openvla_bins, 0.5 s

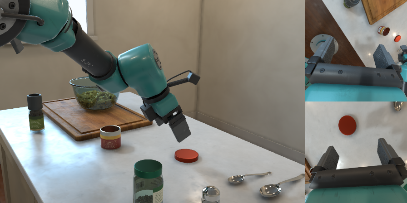R 50 63 821, 39 77 50, 45 32 -84, 94. L -427 -141 911, 27 82 51, 96 -23 -14, 94. Camera 406, 1 -96 -27

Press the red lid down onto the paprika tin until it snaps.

144 150 176 122 111 108 255 128 128 128 128 128 128 255
